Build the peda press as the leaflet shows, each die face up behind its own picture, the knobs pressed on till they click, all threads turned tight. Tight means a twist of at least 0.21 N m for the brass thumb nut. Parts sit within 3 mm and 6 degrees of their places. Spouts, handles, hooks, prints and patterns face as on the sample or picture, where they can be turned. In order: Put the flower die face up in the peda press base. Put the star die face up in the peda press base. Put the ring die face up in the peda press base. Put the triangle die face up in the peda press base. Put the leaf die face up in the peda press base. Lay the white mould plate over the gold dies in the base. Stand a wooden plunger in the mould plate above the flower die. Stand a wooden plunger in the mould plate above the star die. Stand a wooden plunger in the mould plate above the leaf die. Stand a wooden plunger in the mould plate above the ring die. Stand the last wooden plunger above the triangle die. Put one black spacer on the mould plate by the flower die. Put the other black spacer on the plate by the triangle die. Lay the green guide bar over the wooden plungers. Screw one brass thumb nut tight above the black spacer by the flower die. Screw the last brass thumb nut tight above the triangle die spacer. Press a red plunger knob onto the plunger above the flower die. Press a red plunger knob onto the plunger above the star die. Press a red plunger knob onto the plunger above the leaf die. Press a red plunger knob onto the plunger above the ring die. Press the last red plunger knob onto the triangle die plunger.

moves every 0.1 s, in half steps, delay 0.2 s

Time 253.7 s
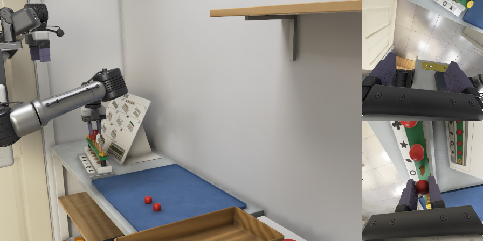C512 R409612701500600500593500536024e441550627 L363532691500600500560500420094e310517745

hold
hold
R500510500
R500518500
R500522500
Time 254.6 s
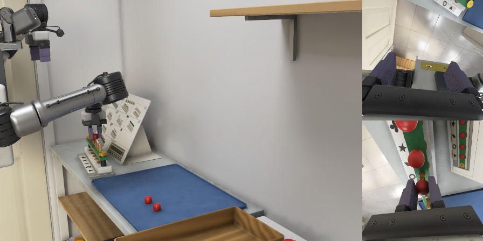C512 R409617701500600500593500536024e441553628 L363532691500600500560500420094e310517745

R500516500
R500518500
R500524500
R500526500
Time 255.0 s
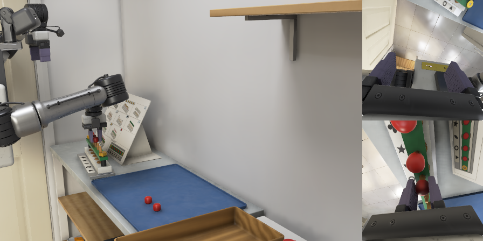C512 R409619701500600500593500536024e441555629 L363532691500600500560500420094e310517745

R500530498
hold
hold
R498516496
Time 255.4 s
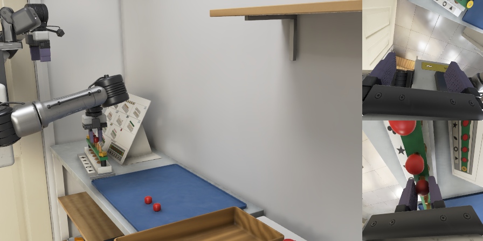C512 R409620702500600500593500536024e441555629 L363532691500600500560500420094e310517745

R498504496
R498492496
R498482498500500500500
R500482500e498484498
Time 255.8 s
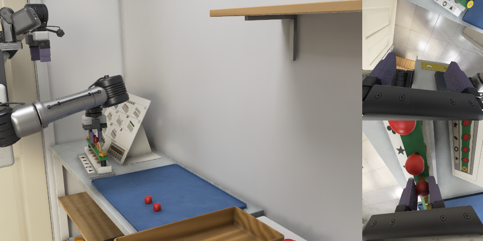C512 R409620701500600500593500536024e441555628 L363532691500600500560500420094e310518745

hold
hold
hold
R500512500
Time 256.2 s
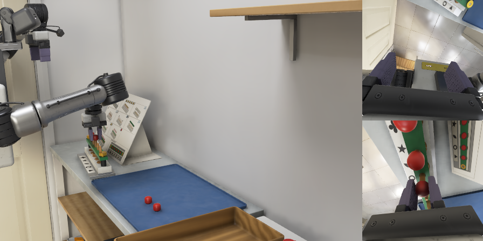C512 R409618701500600500593500536024e441553628 L363532691500600500560500420094e310517745

R500520500
R500516500
hold
hold
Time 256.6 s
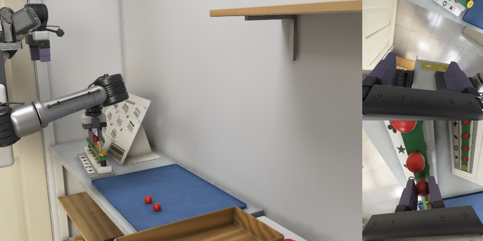C512 R409620701500600501593500536024e441555628 L363532691500600500560500420094e310517745

R500502500500500500517
hold
hold
hold
hold
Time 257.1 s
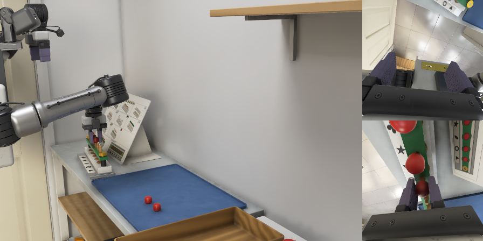C512 R409620701500600501593500536031e441555628 L363532691500600500560500420094e310517745

hold
R500492500
R500480498
R509464483
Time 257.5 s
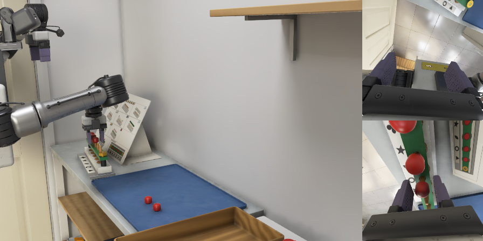C512 R409620701500600501593500536041e441555628 L363532691500600500560500420094e310517745

R523452462
R539452437e531464432
R550466415e539470411
R555484404e542484399
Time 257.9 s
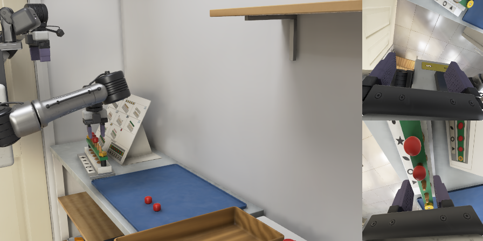C512 R413611694500600501593499536041e445549620 L363532691500600500560500420094e310517745

R557498400e540498393
R557506400e534504392
R559512400e528508390
R559516400e522514389
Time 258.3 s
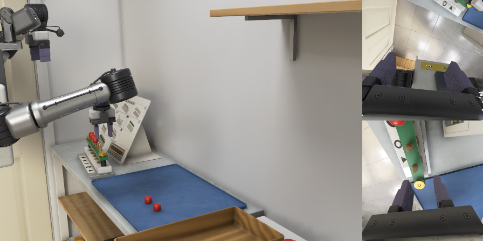C512 R425609673500600501593499536041e454548597 L363532691500600500560500420094e310517745

R558520400e514516391
R555524402e508520392
R557524402e500520392
R557528402
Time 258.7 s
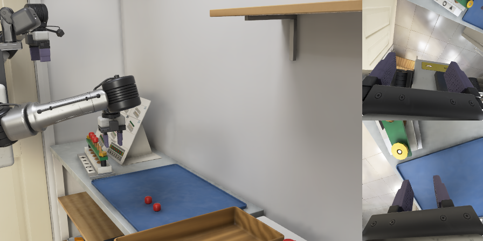C512 R438613652500600501593499536041e457551574 L363532691500600500560500420094e310517745

R557530404
R555532404
R555532406
R555534406e472528412
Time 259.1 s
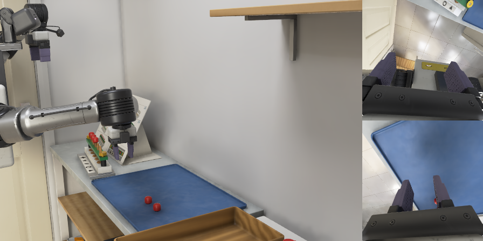C512 R450620631500600501593500536041e455557551 L363532691500600500560500420094e310518745

R555538406e468524415
R555540406e466524423
R555542410
R548540419
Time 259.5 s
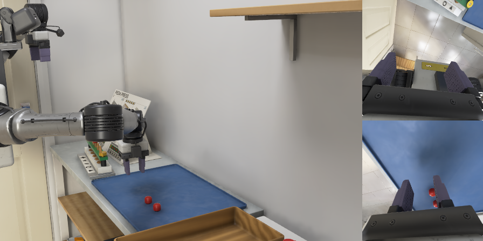C512 R462628611500600501593500536041e448563532 L363532691500600500560500420094e310517745

R539538433
R527530454
R516522473
R509514489
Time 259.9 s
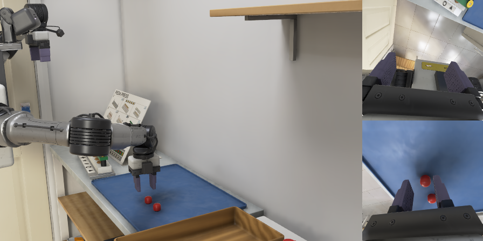C512 R470635596500600501593500536041e442568522 L363532691500600500560500420094e310518745

R502506496
R500502500
hold
hold
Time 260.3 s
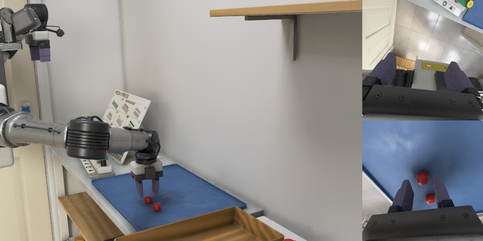C512 R471637595500600501593500536041e442569521 L363532691500600500560500420094e310518745

R500516500
R500530500
R500532500
R500526500
R500516500
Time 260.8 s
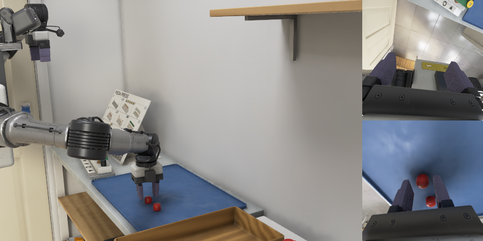C512 R471641595500600501593500536041e443570522 L363532691500600500560500420094e310518745

hold
hold
hold
R500500500500500500460
hold
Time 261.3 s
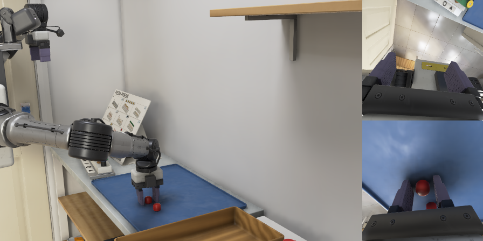C512 R471644595500600500593500536041e443570523 L363532691500600500560500420094e310517745

hold
hold
hold
hold
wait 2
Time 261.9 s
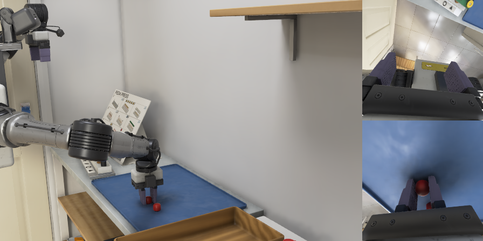C512 R471644595500600500593500536024e443570523 L363532691500600500560500420094e310518745

R500492502
R498480504
R489466517
R475456540e512480521
R463450565
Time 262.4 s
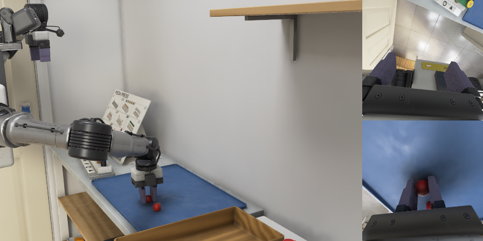C512 R471641595500600501593500536024e443569523 L363532691500600500560500420094e310518745

R454450581
R447454588
R443458590e534470577
R443464592e532468583
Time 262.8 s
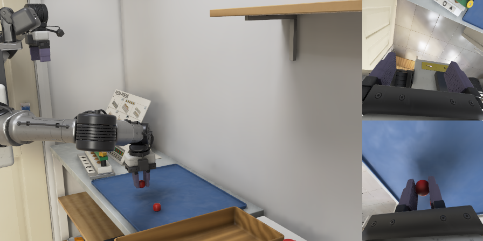C512 R462631610501600500593499536024e449564533 L363532691500600500560500420094e310517745

R443466594e530468588
R443468594
R443470596
R443474594
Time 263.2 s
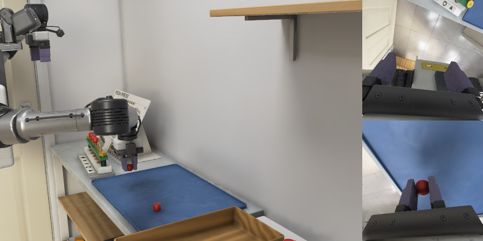C512 R450623629501600500593499536024e455558552 L363532691500600500560500420094e310517745

R441472594e508474607
R443474596e502474608
R443476596e494476612
R441480596e488482609
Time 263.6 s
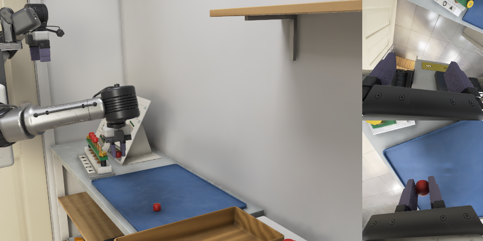C512 R438617650500600500593500536024e457552575 L363532691500600500560500420094e310517745

R441480596e482484607
R443482596e476488607
R443484594e470492604
R448490584e469496590
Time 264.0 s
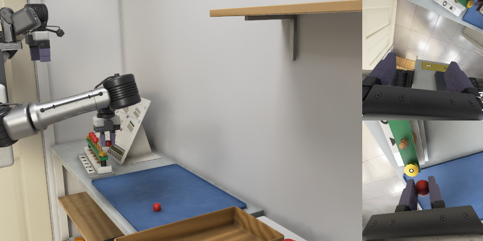C512 R425613670500600500593500536024e454549599 L363532691500600500560500420094e310517745

R457496571e470500576
R470502552
R482508533
R491508515500500500500
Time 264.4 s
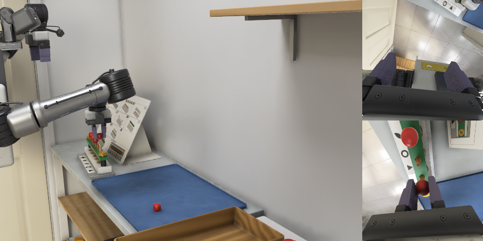C512 R415611687500600500593500536024e448549615 L363532691500600500560500420094e310517745

hold
hold
hold
R500510500
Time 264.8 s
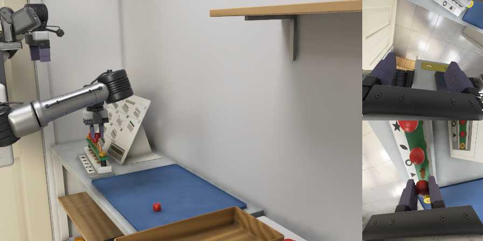C512 R413612690500600500593500536024e447550617 L363532691500600500560500420094e310517745

R500520500
R500522500
R502520500
R502516500
R500516500
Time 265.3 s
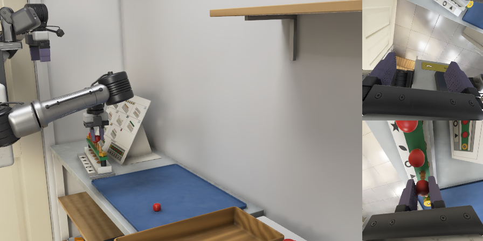C512 R413616690500600500593500536024e447552618 L363532691500600500560500420094e310517745

R500516500
R500518500
R500518500
R500522500
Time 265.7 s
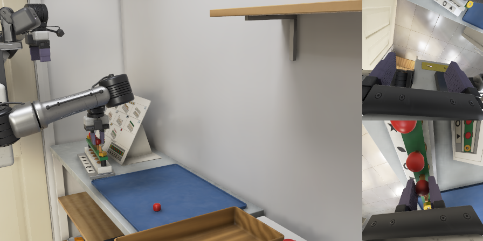C512 R413619690500600500593500536024e447554618 L363532691500600500560500420094e310517745

R498526498
R498530496
hold
R498526496
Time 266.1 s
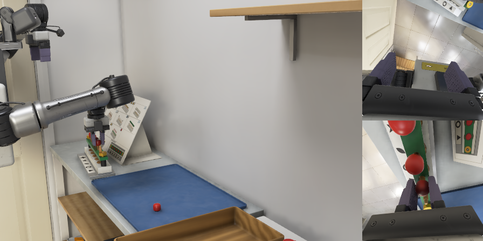C512 R414620691500600501593500536024e447555618 L363532691500600500560500420094e310517745

R498514496
R498502496e498494500
R500492496e498488498
R500482498
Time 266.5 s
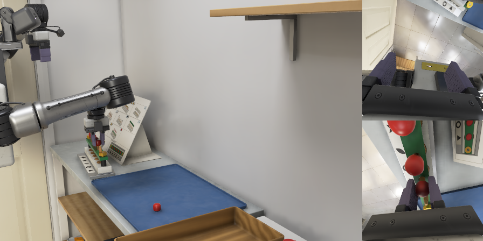C512 R413620691500600501593499536024e447554618 L363532691500600500560500420094e310518745

R500482500
hold
hold
hold
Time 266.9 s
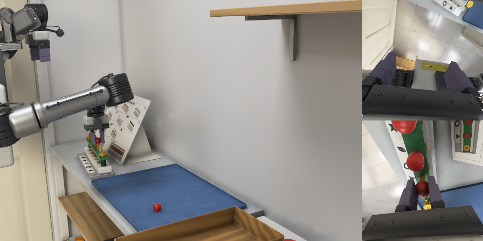C512 R413618690500600500593500536024e447553618 L363532691500600500560500420094e310517745

R500510500
R500518500
R500516498
hold
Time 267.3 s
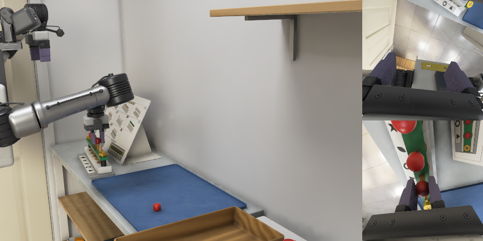C512 R413619690500600500593500536024e447554618 L363532691500600500560500420094e310517745

hold
hold
hold
R500500500500500500517
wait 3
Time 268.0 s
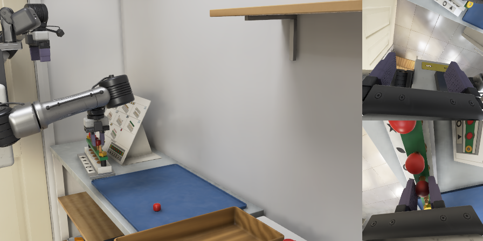C512 R413620690500600501593500536024e447554618 L363532691500600500560500420094e310517745

hold
hold
hold
R500488498
